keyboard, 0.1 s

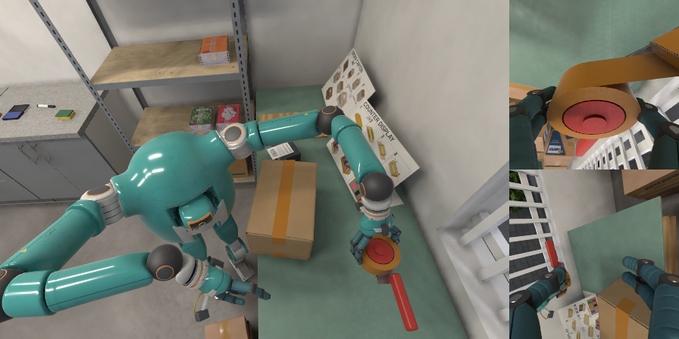R -66 683 154, 70 70 -13, -69 71 14, 75, tips 0 -47 146, 12 45 146, -12 45 146. L 288 752 286, 16 94 -30, 95 -7 30, 98, tips 0 58 146, 12 -55 147, -12 -58 148. Base. Camera 1015, -7 78 63, 100 9 0

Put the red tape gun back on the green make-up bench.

L> d22 f13 w2 q2 x15
